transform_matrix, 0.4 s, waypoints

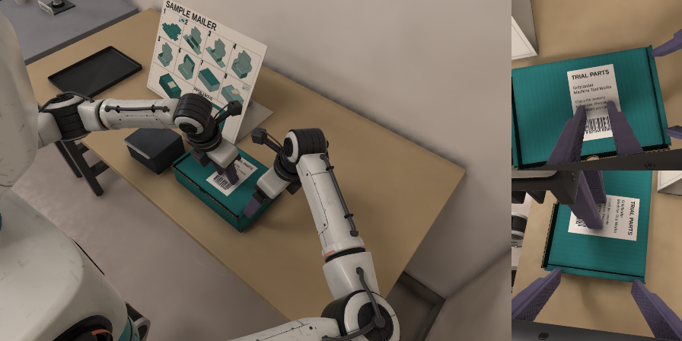R 516 -130 84, 5 33 -94, 99 -14 0, 112. L 516 -14 88, 26 -4 -97, -15 -99 0, 34. Base. Camera 105 -379 790, 51 35 -78, 56 -83 0
right matrix: 0.135 0.990 0.049 0.516 0.934 -0.143 0.328 -0.130 0.331 0.001 -0.944 0.084; gripper: 0.112
left matrix: 0.955 -0.151 0.257 0.516 -0.146 -0.988 -0.041 -0.014 0.260 0.001 -0.966 0.088; gripper: 0.034
base: 0.000 0.000 0.000

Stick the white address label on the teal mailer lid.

right matrix: 0.144 0.988 0.051 0.517 0.940 -0.153 0.303 -0.132 0.308 0.005 -0.951 0.070
left matrix: 0.959 -0.152 0.239 0.488 -0.148 -0.988 -0.037 -0.009 0.242 0.000 -0.970 0.083
